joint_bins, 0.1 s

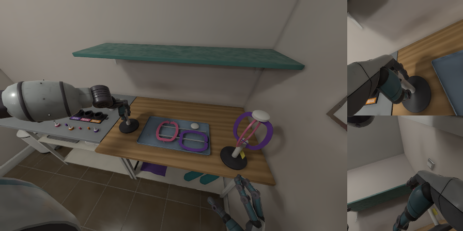R joints -10 20 -11 128 -2 38 54, 403 -78 126, 61 79 8, 39 -39 83, 119, tips 21 -14 152, 30 130 154, 6 130 154. L joints 55 91 -44 119 47 -58 73, 603 551 92, 0 -2 -100, -87 -48 1, 32, tips 22 -32 153, 34 -84 155, 9 -84 154. Torso joints 435. Base. Head 24 41. Camera 213 34 597, 69 31 -66, 41 -91 0

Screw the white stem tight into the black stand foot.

128 128 128 128 128 128 128 255 128 128 128 128 128 128 128 128 128 145 117 117 126 125 94 158 68 128 128 128 128 128 128 128 128 128 128 128 128 128 128 128
